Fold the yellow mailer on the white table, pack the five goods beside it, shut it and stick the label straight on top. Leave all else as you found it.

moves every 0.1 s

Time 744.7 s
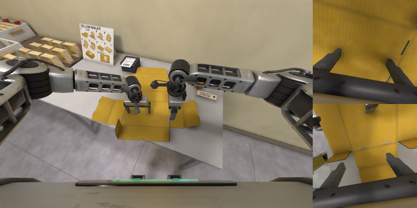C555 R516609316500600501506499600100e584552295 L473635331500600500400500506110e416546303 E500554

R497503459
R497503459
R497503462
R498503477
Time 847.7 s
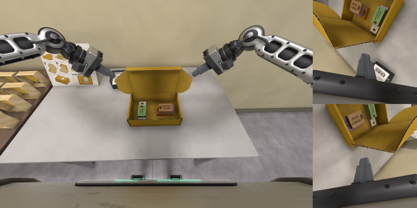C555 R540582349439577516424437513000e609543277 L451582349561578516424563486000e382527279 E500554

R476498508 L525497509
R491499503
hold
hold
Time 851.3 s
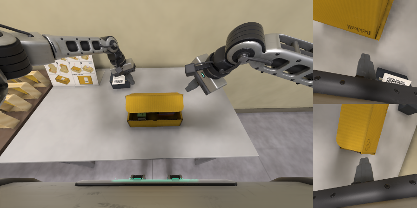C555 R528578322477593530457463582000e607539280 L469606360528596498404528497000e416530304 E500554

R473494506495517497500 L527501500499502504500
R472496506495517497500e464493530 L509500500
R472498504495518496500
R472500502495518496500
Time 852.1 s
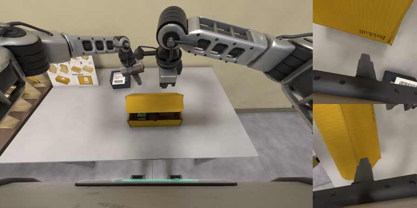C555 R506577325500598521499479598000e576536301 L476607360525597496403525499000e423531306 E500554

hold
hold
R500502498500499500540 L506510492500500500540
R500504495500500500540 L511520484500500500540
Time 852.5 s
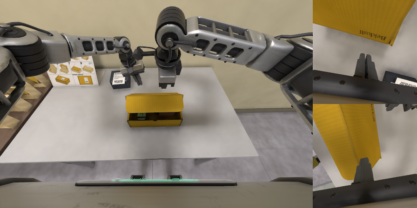C555 R506577324500598521500479598000e576536302 L476607360525597497403525499003e423531306 E500554

R501504494500500500540 L509524485500500501540
R501505494500500500540 L504524492500500500540
R500514496500500500540 L502524495500500500540
R500523498500500500531 L501522496500500500530
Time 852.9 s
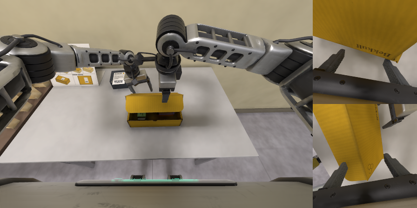C555 R506581322500598521500479598089e576538301 L480619354524597496403524499098e424536306 E500554

R500525497 L500513497
R500525495 L500504499
R500528494
R501530496 L500500500
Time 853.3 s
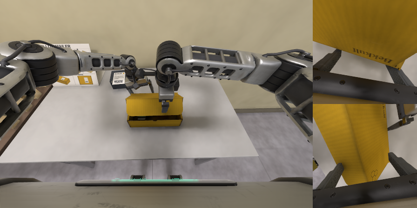C555 R506593320500598521500479598110e577544300 L480622353524597496403524499110e424538306 E500554

R501528501
R500524506
R500517512
R500511515500500500500
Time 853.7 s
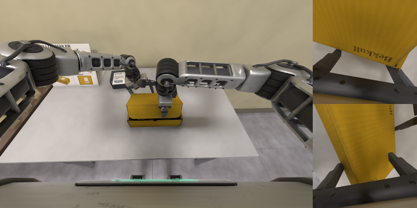C555 R506603322500598521500479598110e577549299 L480622353524597496403524499110e424538306 E500554

R500511510496500500500
R500514502493499500500
R499516497490500500500
R500516495488500500500
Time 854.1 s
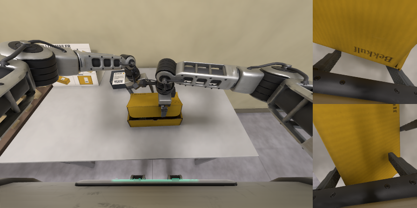C555 R506608324500599512499488599110e575551298 L480622353524597496403524499110e424538306 E500554

R500515494489500500500
R500520492490500500500 L500501500
R500520494492500500500
R500515496495500500500 L498499501
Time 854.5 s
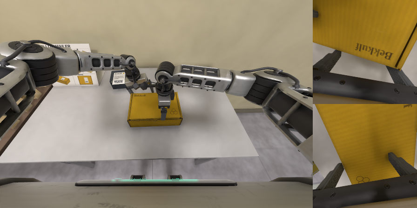C555 R506614322500600498500502600110e573554298 L480622353524597496403524499110e424538306 E500554

R500509496 L491489505
R500507495 L482478510
R501500493 L477473507
R501492492 L475473501
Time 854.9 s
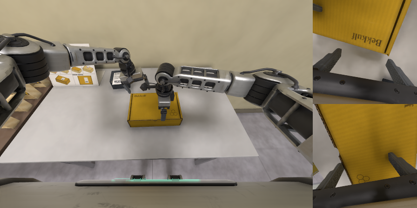C555 R506615321500600498500502600110e574554298 L473615356524597496403524499110e419534305 E500554

R500484496500499500500 L475472498
R499481502504500500500 L477474498
R500488511 L486484499
R500497517
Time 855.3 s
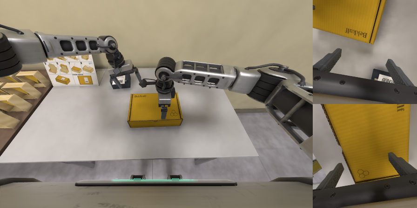C555 R506609322500600500500500600110e574551299 L464604356524597497403524499110e410528302 E500554

R500509512
R499517504
R500519500
R500517500
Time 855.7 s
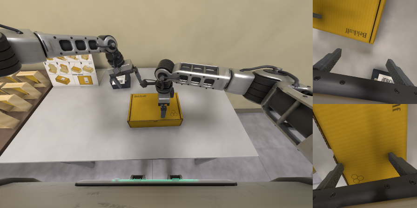C555 R506615325500600500500500600110e572553298 L464604356524597496403524499110e410528302 E500554

R500510500
R500506499
R500497499 L499501501
R500487499498499500500
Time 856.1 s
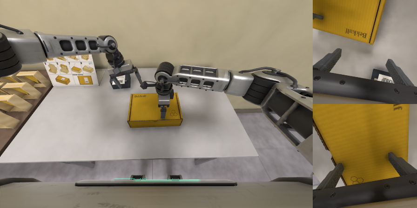C555 R506616325500600501500499600110e572554298 L464604356524597496403524499110e410528302 E500554

R500475500
R500470500
R500481500
R500493500
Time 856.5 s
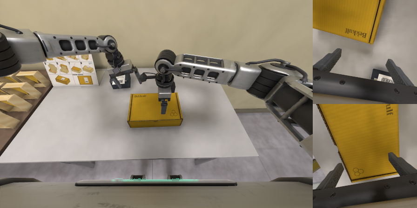C555 R506605325500600500499500600110e573549300 L464604356524597496403524499110e410528302 E500554

hold
hold
hold
L503501502500498498500
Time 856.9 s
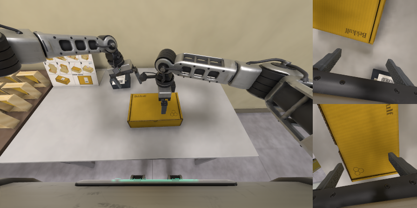C555 R506605325500600500499500600110e573549300 L464604356525597496403525498110e410528302 E500554

L509501505501493494500
L517501509501487489500
L521500514500480484500e495520497
L521498520499474480500e493529495
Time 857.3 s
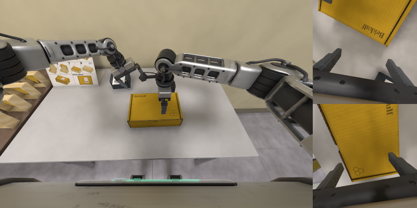C555 R506605325500600500499500600110e573549300 L471604361543590505413543476110e409533301 E500554

L516496525497470477500e492531492
L508495528496469476500e492530490
L499495528496469478500e491528488
L492495526496471480500e491524488
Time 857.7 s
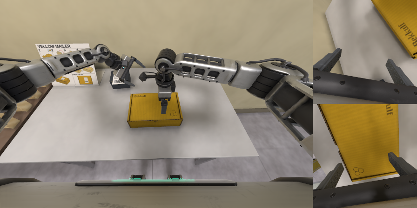C555 R506605325500600500499500600110e573549300 L474602371563575522447562442110e406546297 E500554

L488496521496477483500e493519490
L489498514497484488500e495513493
L494499508499491494500e497507496
Le499503498
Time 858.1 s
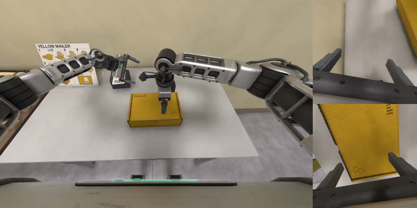C555 R506605325500600500499500600110e573549300 L470601378568564536476566429110e403551294 E500554

L500500500500500500500
hold
hold
hold
L504500500499498498500
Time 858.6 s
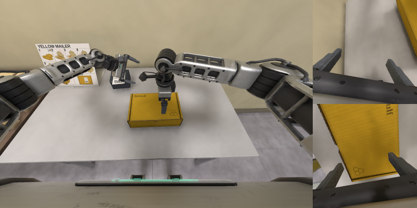C555 R506605325500600500499500600110e573549300 L470601378568564536476566428110e403552294 E500554

L512499499498496493500
L521498498496493487500
L527495497493489482500e504518494
L531492496491485477500e504523491
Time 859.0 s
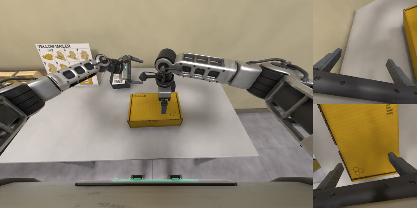C555 R506605325500600500499500600110e573549300 L479600377575553539496563422110e405557292 E500554

L531489497488482471500e505527488
L529486498485480466500e507530485
L522483498482477462500e507532481
L511481500479475458500e508534477
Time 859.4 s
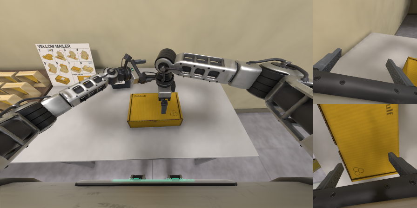C555 R506605325500600500499500600110e573549300 L491593375579521558553524419110e407569286 E500554

L498482501478474455500e508535473
L484487502476473453500e509534469
L470492501476472452500e509532466
L459499499477472453500
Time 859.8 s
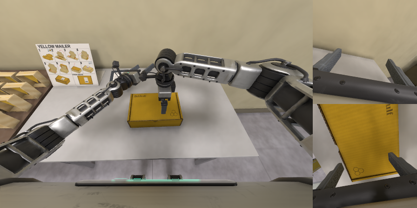C555 R506605325500600500499500600110e573549300 L482588376555499584572450452110e410583273 E500554

L450507496479473455500
L446513493481473457500e511524463
L445517488484474461500e509518465
L447519485487476466500e508514468
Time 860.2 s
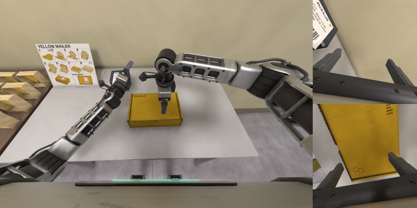C555 R506605325500600500499500600110e573549300 L461593373522502598540409493110e413593257 E500554

L452520483490478471500e507511472
L461519483492481477500e506509477
L470515486494486483500e505506483
L481509491497491489500e503503489
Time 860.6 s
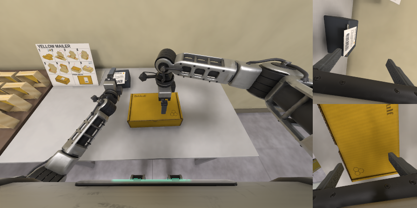C555 R506605325500600500499500600110e573549300 L442601366495513599502401513110e415597247 E500554

R500500500 L491504495499495495500
hold
L500500500
hold
hold
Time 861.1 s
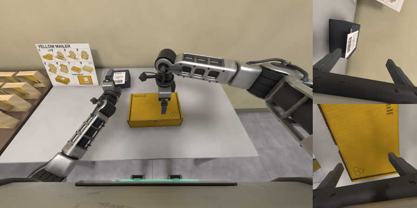C555 R506605325500600500499500600110e573549300 L440602365492514599499401514110e415597245 E500554

L500523502500499500460
L500543503500498500460
L502533501500499500460
L501512502500500500460
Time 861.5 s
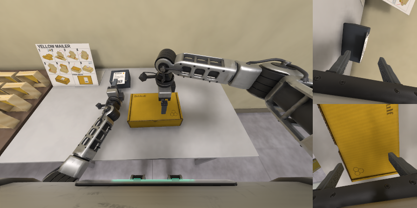C555 R506605325500600500499500600110e573549300 L441614366491513599499401513052e424600243 E500554

L498504513500500500460
L497504525499500500489
L498503525
L499502516
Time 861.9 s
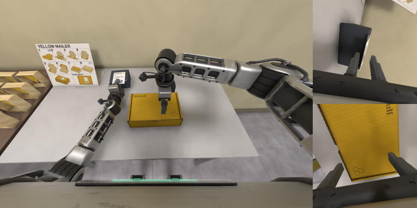C555 R506605325500600500499500600110e573549299 L440615374491514599499401514026e426599251 E500554

L499501507
hold
hold
hold
R505500504500500507460 L500500500500500500474
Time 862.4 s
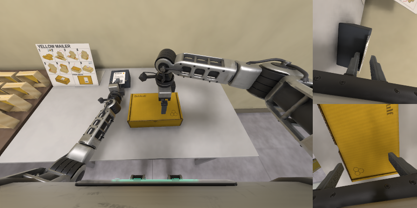C555 R506605325500600500499500600110e573549300 L440616376491514599499401514026e427599253 E500554

R509500507500500514460
R512500508499500517460
R511499509499500518460 L500499500
R510499508499499518467 L499495501497500500500
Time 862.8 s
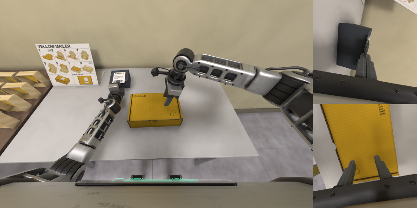C555 R510605328476597500499500600031e586552293 L440616376491514599498401514000e427599253 E500554

R510499508500499517500 L499489502493499500500
R510499508500500517500 L499482504489499499500
R511499508499500518500 L499478505487500498500
R511500509499500517500 L500474504486500498500
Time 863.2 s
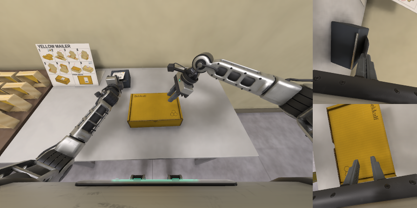C555 R515604332451587499498500600028e596556285 L439608378490529595497404528000e416594259 E500554

R510500509500500516500 L502472502486500499500
R506500505500500510500 L513476492489501499500
L526482482493502499500
R500499500 L533487478494502499500
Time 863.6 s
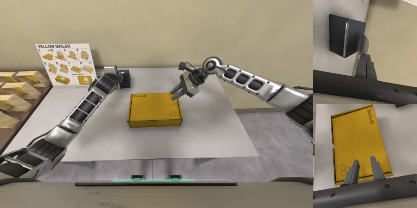C555 R518604334438579499498500600028e599558280 L443599375491543590496410543000e412589265 E500554

L535491476494501499500
L536493475494501499500
L537494475493501500500
L536493475493501500500
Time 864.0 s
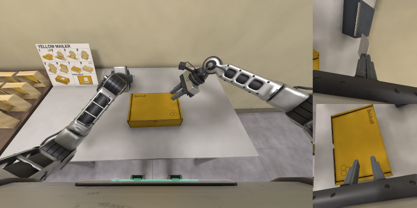C555 R518604334438579499498500600028e599558280 L459595364494552585497414551000e419592266 E500554

L536492475494501499500
L536493475494501499500
L535494475493501500500
L535496474493502500500
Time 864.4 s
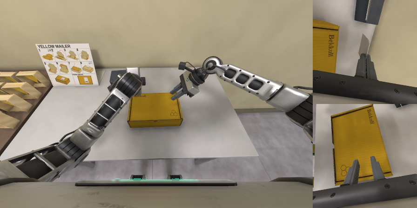C555 R518604334439579499498500600028e599558280 L476591351495561579498421561000e430593268 E500554

L535497473494502499500
L535499472494501499500
L534502472493501500500
L533505471494501500500
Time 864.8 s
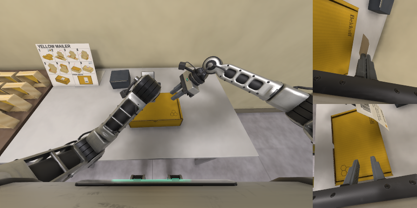C555 R518604334439579499498500600028e599558280 L492591338497568573499427568000e442594268 E500554

L531506473495501499500
L519504483
hold
hold
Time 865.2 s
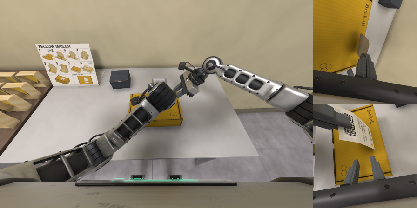C555 R518604334439579499498500600028e599558280 L500592330498571570499430571000e448595266 E500554

L500500500499501500500
L500500500
L500499501500500500500
L500501500
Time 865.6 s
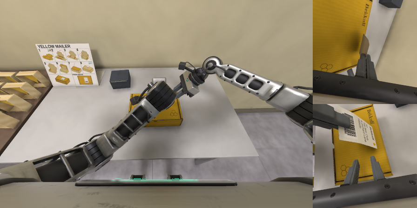C555 R518604334439579499498500600028e599558280 L500592330499572569499431572000e448595266 E500554

L500508499
L500515497
L501518489
R498501500 L501520482
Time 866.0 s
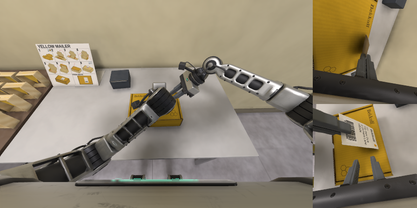C555 R518604334439579499498500600028e599558280 L500598328499572569499431572000e446596263 E500554

R489502499 L501523481
R477504499 L501524485
R469509499 L500522491
R468514499 L500518495
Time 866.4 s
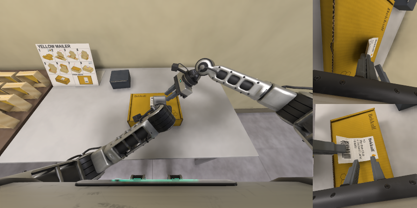C555 R509606334439579499498500600028e594560284 L500608322499572570499430572000e442599256 E500554

R477516499 L500513497
R487516500 L500509498
R495513500 L500505499
R499509500
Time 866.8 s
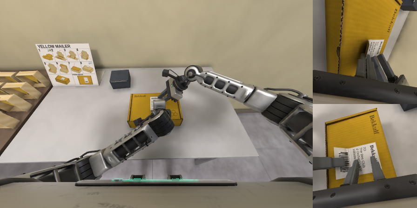C555 R502613334439579499498500600028e588564285 L500612321499572570499430572000e440600254 E500554

R500507500
R500508500
R500509499
L500500500
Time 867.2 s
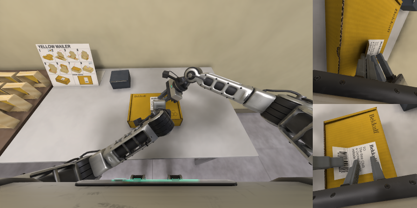C555 R502614334438578500498499600028e588564285 L500612321499572570499430572000e440600254 E500554

hold
hold
L500499500499500500514
L500499500
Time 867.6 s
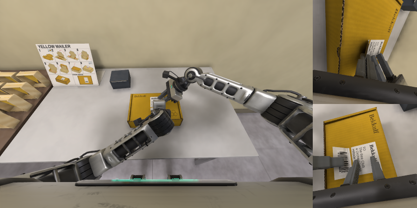C555 R502614334438578500498499600028e588564285 L500612321499572569499431572014e440600254 E500554

hold
R500508500
L500498497
L500498493
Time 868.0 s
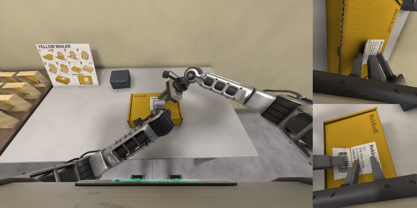C555 R502614334438578500498499600028e588564285 L500612321499572569499431572014e440600254 E500554

L500498488
L501497483
R500505499 L496494481
R500499499 L486489484
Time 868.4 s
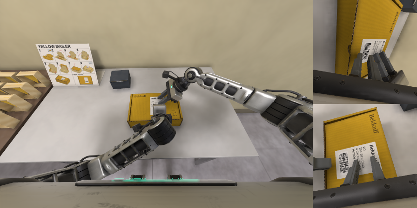C555 R502614334438578500498499600028e588564285 L499610313499572569499431572014e439601251 E500554

R500494497 L473486491
R500489492 L461485499
R501490485 L455489506
R501496478 L453493512
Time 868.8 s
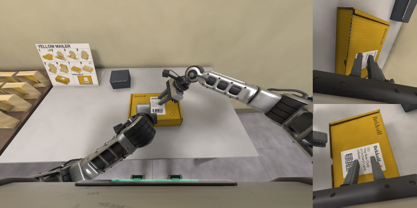C555 R502610330439579499498500600028e591563284 L484604312499572569499431572014e427600248 E500554

R501503479 L463496512
R501509486 L483498506
R500511493
R500508498
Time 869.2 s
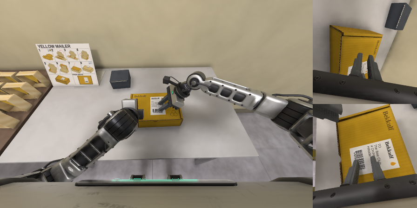C555 R502613324439579499498500600028e594564281 L474603315499572569499431572014e419598248 E500554

R500506500
R500507500
R500509500
hold
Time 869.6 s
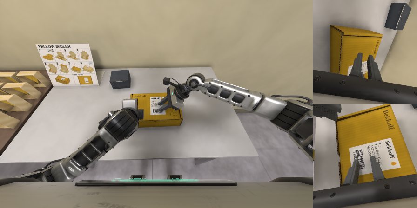C555 R502614324438578500498499600028e593565281 L474603315499572569499431572014e419598248 E500554

R500505499
R500498499
R500488500
R500477500
